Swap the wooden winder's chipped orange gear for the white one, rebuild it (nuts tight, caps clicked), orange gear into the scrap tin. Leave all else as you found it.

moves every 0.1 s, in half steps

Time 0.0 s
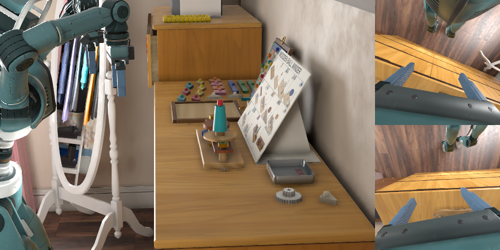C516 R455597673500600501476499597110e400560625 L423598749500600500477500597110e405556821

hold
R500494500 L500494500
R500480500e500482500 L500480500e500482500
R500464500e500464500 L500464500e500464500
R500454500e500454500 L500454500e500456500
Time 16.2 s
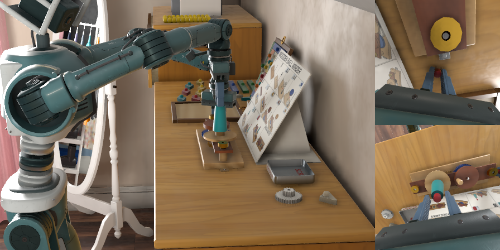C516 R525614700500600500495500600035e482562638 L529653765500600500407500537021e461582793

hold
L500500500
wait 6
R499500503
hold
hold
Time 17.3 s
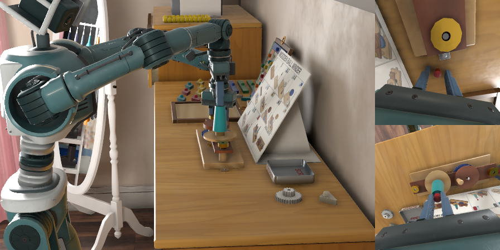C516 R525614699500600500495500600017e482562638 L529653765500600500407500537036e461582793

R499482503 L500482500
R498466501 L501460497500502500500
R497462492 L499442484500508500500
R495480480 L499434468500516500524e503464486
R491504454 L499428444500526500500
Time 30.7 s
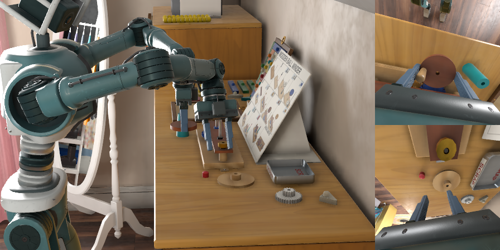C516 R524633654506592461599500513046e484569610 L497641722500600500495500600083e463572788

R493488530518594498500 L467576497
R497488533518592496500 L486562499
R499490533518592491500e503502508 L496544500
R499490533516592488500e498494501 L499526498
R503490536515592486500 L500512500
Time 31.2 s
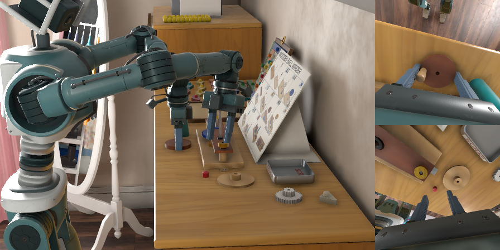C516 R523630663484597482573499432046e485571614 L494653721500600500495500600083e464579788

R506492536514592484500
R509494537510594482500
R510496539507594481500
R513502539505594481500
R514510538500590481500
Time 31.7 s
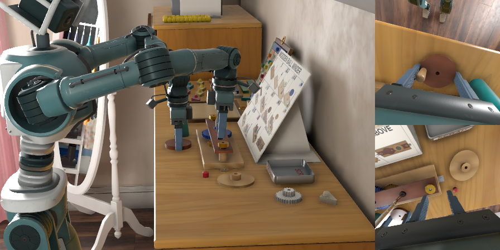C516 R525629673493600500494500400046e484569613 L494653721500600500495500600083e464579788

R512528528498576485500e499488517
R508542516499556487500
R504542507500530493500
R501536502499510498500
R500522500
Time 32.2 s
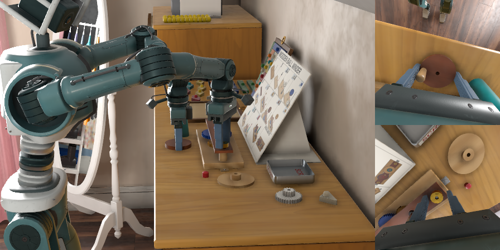C516 R527639677500600499460500409046e485569616 L494653721500600500495500600083e464579788

R500508500500500500500
hold
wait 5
L500500500
L500500500500500500521
hold
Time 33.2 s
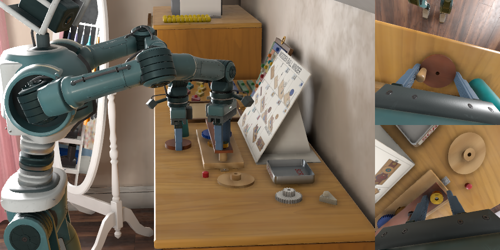C516 R527639677500600500460500408046e485569616 L494653721500600500495500600083e464579788

hold
hold
hold
hold
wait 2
L500482500
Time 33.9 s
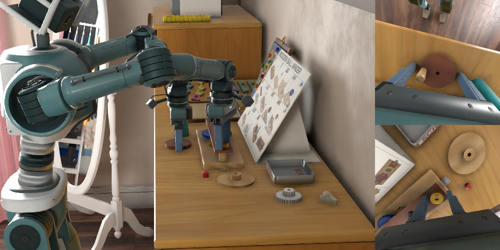C516 R527639677500600500460500408046e485569616 L494653721500600500495500600104e464579788

L501460502500498500500
L505438504500486500500e488464503
L512422509500472500500
L528416523500460500500
L542422538500450500460
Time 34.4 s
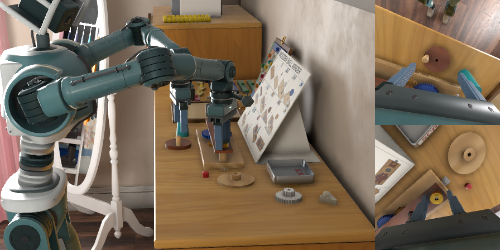C516 R527639677500600500460500408046e485569616 L497636724500600500476500597104e461571790

L557440550500444500460
L566460558501440502460
R502500499 L572482564501442502460
L573498565502446499464e504500495
R500500500 L567516560502454499500e507504493
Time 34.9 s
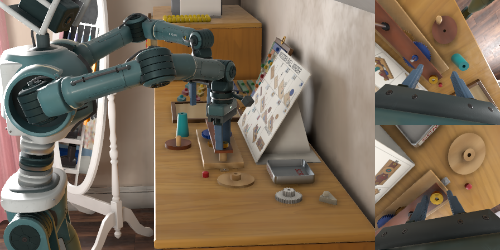C516 R527639677500600500460500408046e485569616 L515627740499600500430500571064e459569790

L555526548502466499500
L535538530502478499500
L516544514502490499500
L505540504
L501532502499500498500
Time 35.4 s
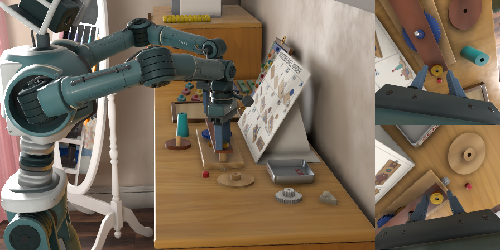C516 R527639677500600500460500408046e485569616 L524636747499600501418499557046e462574789

L500518500
L500506500500500500500
hold
hold
R501502502 L500504500
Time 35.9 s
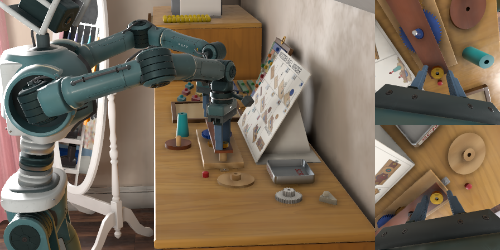C516 R527639677500600500460500408046e485569616 L524638747500600500418500557046e462575790

R502502503500500500460 L500506500500500500460
R501502502500500500460 L500504500500500500460
R500500500500500500460 L500502500500500500460
L500500500500500500463
hold
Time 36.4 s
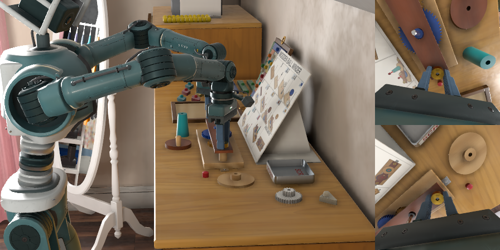C516 R527639677500600500460500408028e485570617 L524639747500600500418500557029e462575790

hold
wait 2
R500500500500480500500 L500500500500480500500
R500500500500462500500 L500500500500462500500
R500500500500454500500 L500500500500454500500
R500500500498448501500 L500500500500448500500
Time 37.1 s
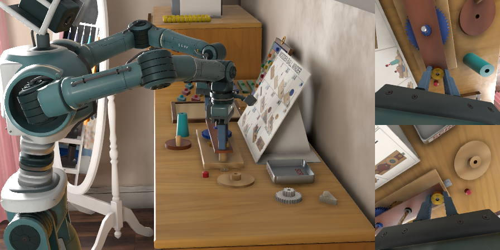C516 R527639677501600500482500402027e485571616 L524639747500600500407500536029e462575789

R500500500498428501500 L500500500502428499500e500488496
R500500500499406503500 L500500500502406499500
R500500500497398502500 L499500498502396499500
R500500500497394502500 L499500498500392500500e500488496
R500500500497392502500 L499500498499392498500
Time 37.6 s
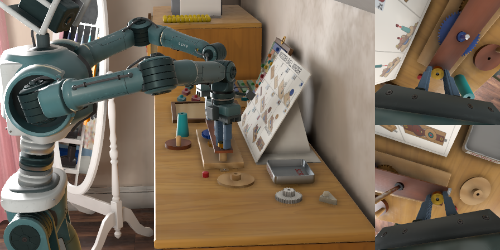C516 R527639677500600501562501421027e486574614 L524639747499600500411500454029e462572788

R500500500497392502500 L499500498501392497500
R500500500497394502500 L499500498502392499500e500484493
R500500500498394501500 L499500498502392499500
R500500500498392501500 L499500498502390499500
R500500500498394501500 L499500498502392499500e499484491
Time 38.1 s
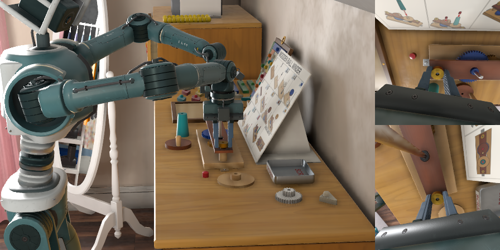C516 R527639677500600500599500510027e487577614 L524639747500600500494500400029e462568787

R500500500498394501500 L499500498502392499500
R500500500498392501500e501502502 L499500498502390499500
R500500500498392501500 L499500498500390500500e502500499
R500500500497394502500 L499500498500392500500
R500500500497394502500 L499500498500392500500e502502499
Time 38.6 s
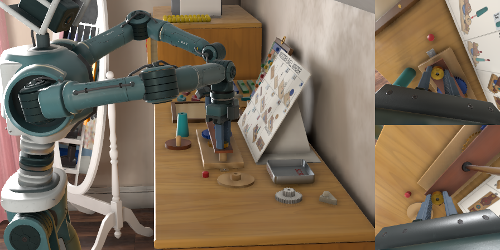C516 R527639677501600501545499589027e487579613 L524639747500600500582500443029e462566786

R500500500497394502500 L499500498500392500500
R500500500497392502500 L499500498500392500500
R500500500497394502500 L501500497500392500500
R500500500495394503500 L501500497500392500500
R498500501495408503510 L501500497500406500510
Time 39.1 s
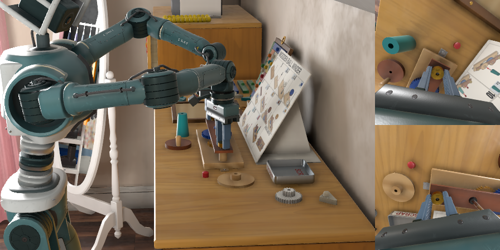C516 R527639677500600501449499586027e487582613 L524639747500600500592500540029e462564785

R499500503498482501500 L499500498500482500508
R500500500499564498500 L499500498500564500500
R502500499499604498500e499484506 L500500500500604500500
R500500500499610498500 L501500502500610500500
R500500500502612499500 L501500502500610500500
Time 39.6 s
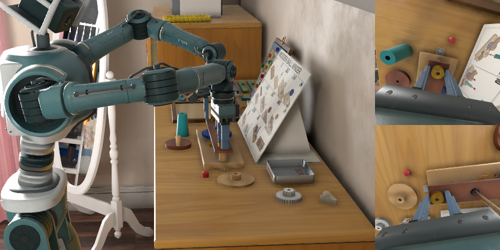C516 R527639677500600500494500600037e487580614 L524639747500600500600500494037e462566786

R500500500502612499500 L500500500498612501500
R499500498502610499500 L500500500501610502500
R500500500502612499500 L500500500500612500500
R500500500501612497500 L500500500500612500500
R500500500501610497500e498486504 L500500500498610501500e500508504
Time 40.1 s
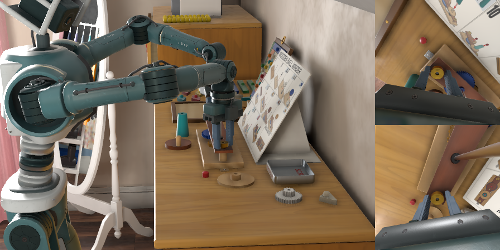C516 R527639677500600500577500564037e487579614 L524639747500600500554500416037e462571788

R500500500502612499500 L501500502498610501500
R500500500502612499500 L501500502500612500500
R500500500501612497500 L500500500500612500500
R500500500501612497500 L500500500500612500500
R500500500502610499500e498486504 L500500500500612500500
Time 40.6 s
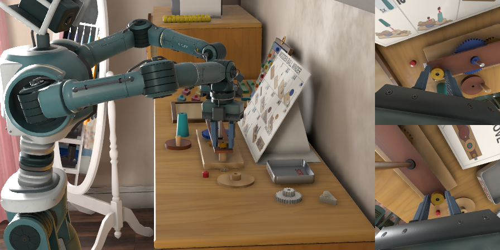C516 R527639677500600500589500455037e486576615 L524639747500600500444500417037e462574789

R500498500502610499500 L500500500500610500500
R500498500501610497500 L498502501499610503500e500502500
R500500500501612497500 L500500500499612503500
R500500500502610499500e496482505 L500498500500610500500
R500500500502612499500 L500500500500612500500
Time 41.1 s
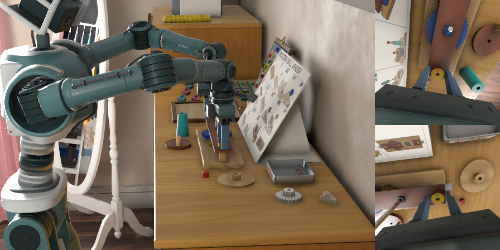C516 R527639677500600500507500400037e485572616 L524639747500600500400500506037e462576790

R500500500501612497500 L500502500498612501500
R500500500501610497500 L500502500498610501500
R500500500502610499500 L500500500500610500500
R500500500502610499500 L500500500501610502500
R502500499502612499500e495480510 L500500500501610502500
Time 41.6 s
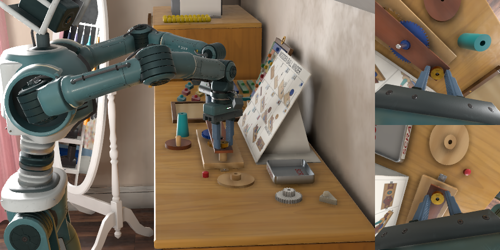C516 R527639677500600500417500445037e484568617 L524639747500600500456500590037e462579791

R502498499502610499500 L500500500498610501500
R499498498501612497500 L498500501498612501500e500500500
R500500500501604497500 L500500500500604500500
R500500500500564500500 L502498499500566500500
R500500500500522500500 L500500500
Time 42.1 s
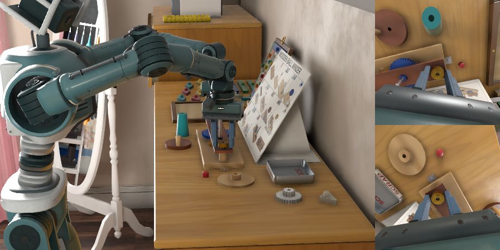C516 R527639677500600500405500531037e483563620 L524639747500600500543500590037e462580791

hold
R500500500500500500463 L500500500500500500463
L500500500
R500500500
hold
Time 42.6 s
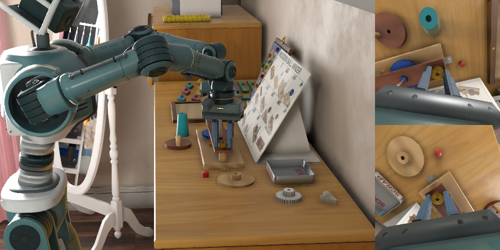C516 R527639677500600500406500533028e483563620 L524639747500600500544500590029e462580791

hold
hold
R502500499500454500500 L500500500502454499500
R502500499499408503500 L500500500502406499500
R500500500499392503500 L500500500502390499500
R500500500498390501500 L500500500502390499500e499490498
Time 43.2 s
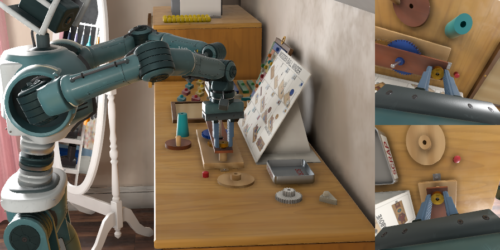C516 R527639677500600500405500469028e484566618 L524639747500600500480500598029e462580791

R500500500498388501500 L500500500502390499500
R500500500499390503500 L500500500502390499500
R500500500499390503500 L500500500502390499500
R500500500498390504500 L500500500502390499500e501490497
R500500500497390502500 L500500500500388500500
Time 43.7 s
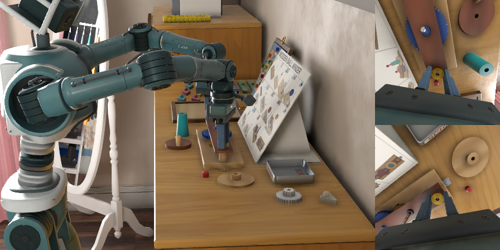C516 R527639677500600500469500405028e485571616 L524638747500600500409500542029e462578790

R500500500498392501500 L500500500500390500500e500486496
R500500500498390501500 L500500500500390500500
R500500500497388502500e502510499 L500500500502388499500
R500500500497388502500 L500500500502388499500
R500500500497390502500 L500500500502388499500
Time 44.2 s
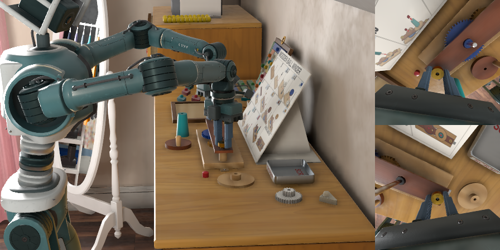C516 R527639677500600500573500432028e486574615 L524638747500600500424500435029e462575789

R500500500498390501500 L500500500502388499500e498486497
R500500500498388501500 L500500500502388499500
R500500500498390501500 L500500500502390499500
R500500500498390501500 L500500500502390499500
R500502500498390501500 L499500498502390499500e499484494
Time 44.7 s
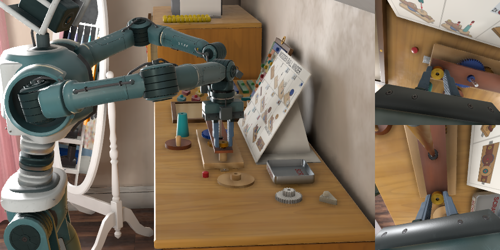C516 R527639677500600500596500528028e487578614 L524638747500600499518499402029e462572789

R500502500499390503500e500502500 L499500498502390499500
R500502500499388503500 L499500498503388501500
R500500500499390503500 L499500498503390501500
R500500500499390503500 L499500498501390502500
R500500500498390501500 L499500498500388500500e501482490
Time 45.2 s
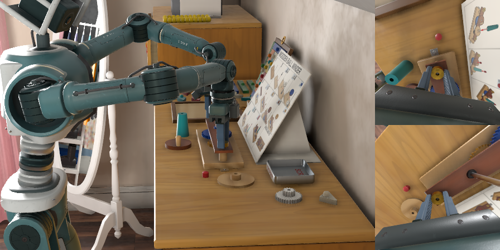C516 R527638677500600500524500597028e487580613 L524638747500600500594500467029e462569787

R501500502498390501500 L499500498500388500500
R501500502497390502500 L501500497500390500500
R501500502498390501500 L501500497500390500500
R501500502498404501510 L501500497500404500510
R501500502498480501500 L501500497500480500508
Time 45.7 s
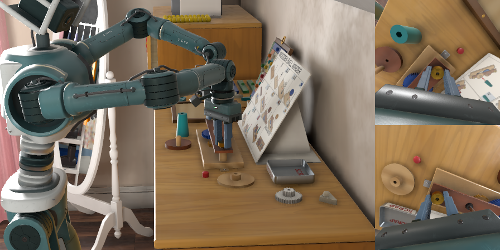C516 R527638677501600501438500579034e487582613 L524638747500600500584500555035e462565785

R501502502498564501500 L499500498500564500500
R500500500500604500500e499488506 L498500501500606500500e500510507
R499500498501612497500 L501500502500612500500
R499500498501612497500 L501500502500610500500
R500500500502610499500 L500500500498610501500
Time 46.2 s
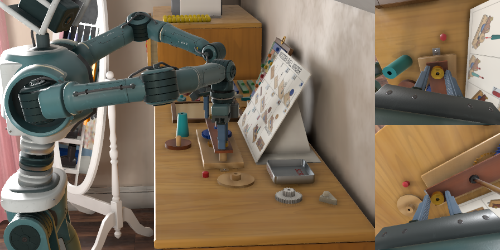C516 R527639677500600500529500596037e487580613 L524638747500600500593500462037e462568787

R501500502502610499500 L500500500498610501500
R500500500502612499500 L500500500500612500500
R500500500502612499500e497486502 L500500500500610500500e502508503
R499500498501612497500 L500500500500612500500
R500498500501610497500 L501500502500612500500
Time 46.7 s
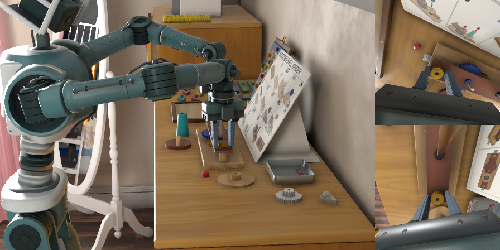C516 R527639677500600500595500532037e487577614 L524638747500600500523500403037e462571788

R500500500502610499500 L499502503500610500500
R500500500502612499500 L500500500498610501500
R500500500502612499500e497486502 L499500498499612503500
R500500500501612497500 L500500500500612500500
R500500500501610497500 L500500500500610500500e499506503
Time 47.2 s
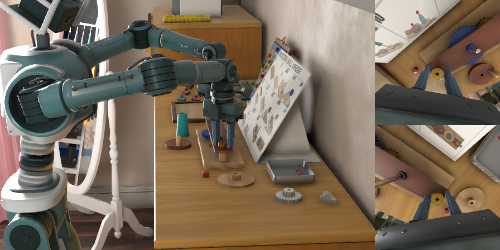C516 R527639677500600500568500427037e486574615 L524638747500600500421500439037e462575790

R498500501502610499500 L500500500500610500500
R500498500502612499500 L502500499498612501500
R502500499501612497500 L501502502499612503500
R500500500501612497500e495482508 L501500502500612500500e501504502
R500500500502610499500 L500500500500610500500
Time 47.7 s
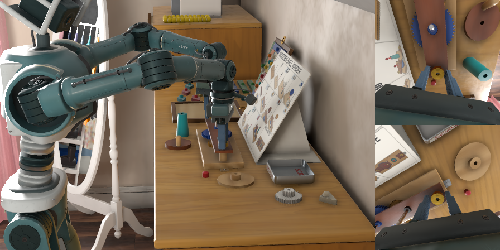C516 R527639677500600500470500405037e485571616 L524638747500600500408500538037e462577790

R500498500502610499500 L497498499498610501500
R500500500502610499500 L500500500498610501500
R500500500502612499500 L500502500500612500500
R500500500502610499500e493478511 L500500500500610500500e503500501
R502500499501610497500 L500500500501610502500
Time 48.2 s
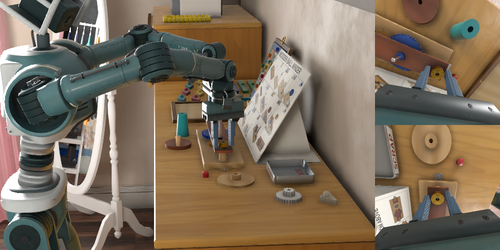C516 R527639677500600500402500478037e484566618 L524638747500600500487500599037e462579791

R500498500501612497500 L500500500501612502500
R500500500502602499500 L500500500500602500500
R500500500500564500500 L500500500500564500500
R500500500500524500500 L500500500500524500500
hold
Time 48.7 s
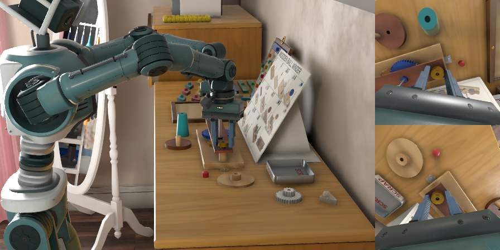C516 R527639677500600500407501538037e483563620 L524638747500600500546500589037e462581791

R499500498500498500463 L500500500500500500463
hold
hold
hold
hold
hold
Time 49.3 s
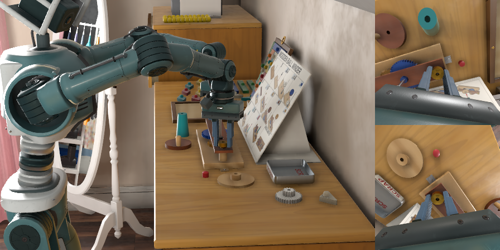C516 R527639677500600500407501537029e483563620 L524638747500600500546500589027e462581791

R502500499501454502500 L500500500500452500500
R500500500499408503500 L500500500500406500500e501490497
R500500500498390501500 L500500500500390500500
R501500502498390501500 L500500500500390500500
R500500500498388501500 L500500500502388499500
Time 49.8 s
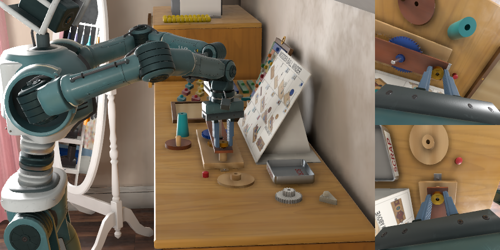C516 R527639677501600500407500464028e484567617 L524638747500600500472500596027e462579791

R500500500499388503500 L500500500502388499500e497490499
R500500500498390504500 L500500500502390499500
R500500500497390502500 L500500500502390499500
R498500501498388501500 L500500500502388499500e500486496
R498500501499388503500 L500500500502388499500
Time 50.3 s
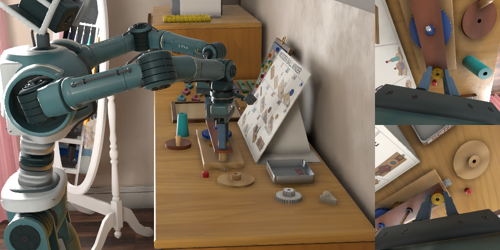C516 R527638677501600500485501401028e485571615 L524638747500600499403500523027e462577790

R498500501498390504500 L500500500502390499500
R498500501497388502500e503508501 L500500500502390499500
R498500501497388502500 L500500500503388501500
R500500500497390502500 L500500500503388501500
R500500500498388501500 L500500500503388501500
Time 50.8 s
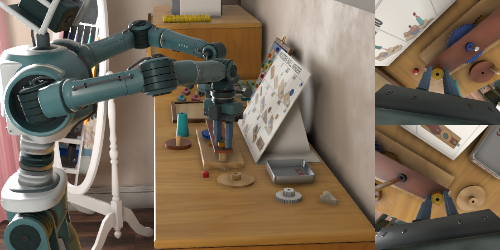C516 R527638677500600500578500438028e486575615 L524638747500600499431499428027e462575790

R500500500498388501500 L500500500503390501500e499484494
R500500500498390501500 L500500500503390501500
R500500500498388501500 L500500500503388501500
R500500500498388501500 L499500498503388501500
R500500500499390503500 L499500498503390501500e499480491
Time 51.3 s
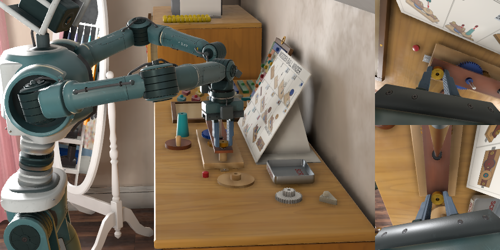C516 R527638677501600500593500537028e487578614 L524638747500600499528499404027e462572789

R500500500499388503500 L499498498503390501500
R500500500499388503500e501502502 L499498498503388501500
R500500500499390503500 L499498498503388501500
R500500500499390503500 L499498498503390501500
R501500502498388501500 L499498498501390502500
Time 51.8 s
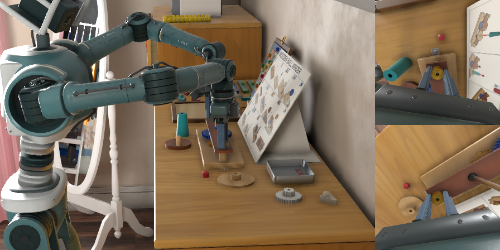C516 R527638677500600500515500599028e487580613 L524638747500600500597499476027e461568787

R501500502498388501500 L501498497501388502500
R501500502498388501500 L501498497501388502500e501478486
R501500502498404501510 L501498497500404500510
R501500502498482501500 L501498497500482500500
R501500502498564501500 L501500497501564502500
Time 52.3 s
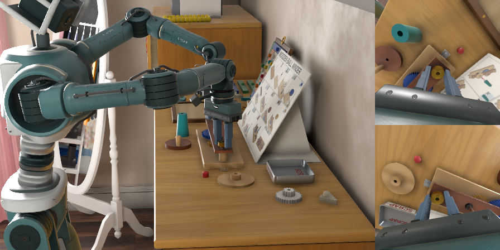C516 R527638677501600500443500582037e487582613 L524638747500600500587500549037e461564785

R500500500500604500500 L499502503501604502500
R500500500502612499500e498488501 L498500501498610501500
R499500498501612497500 L500498500498612501500
R500500500501612497500 L500500500500612500500
R500500500502612499500 L501500502500612500500
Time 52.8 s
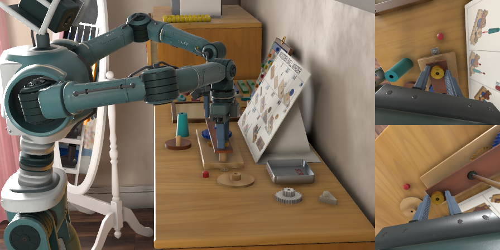C516 R527638677500600500530500596037e487580614 L524638747500600500592500462037e462569787

R500500500502612499500 L500502500500612500500e500510504
R500500500502612499500 L500500500500612500500
R500500500501610497500e498484504 L500500500500610500500
R500500500501610497500 L501500502498610501500
R500500500502610499500 L500500500498610501500
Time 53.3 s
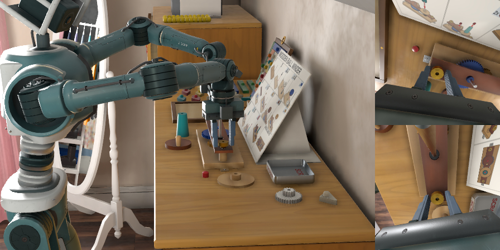C516 R527638677500600500599500511037e486577614 L524638747500600500502500400037e462572789

R500500500502610499500 L500500500500610500500
R500500500501612497500 L500500500500612500500e501506502
R500500500501612497500 L500500500500612500500
R500500500502610499500 L500500500500610500500
R500500500502610499500e496482505 L500502500501610502500
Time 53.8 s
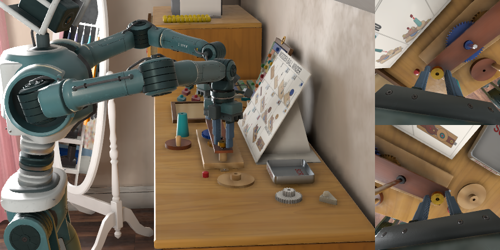C516 R527638677500600500559500419037e486575615 L524638747500600500414500448037e462575790

R500500500501610497500 L500500500499610503500
R500498500501610497500 L500500500498610501500
R500500500502612499500 L499500503498612501500
R500500500502610499500 L498500501500610500500e502500499
R500500500502612499500 L500500500500612500500
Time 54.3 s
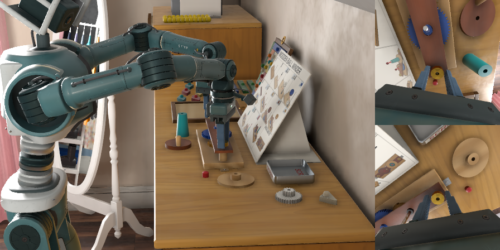C516 R527638677500600500470500404037e485570616 L524638747500600500408500538037e462577790

R499500498501612497500 L501500497500612500500
R500498500501610497500 L500500500498610501500
R500498500502610499500e495478510 L501500502499610503500
R500500500502610499500 L501500502501610502500
R500500500502612499500 L499500498500612500500
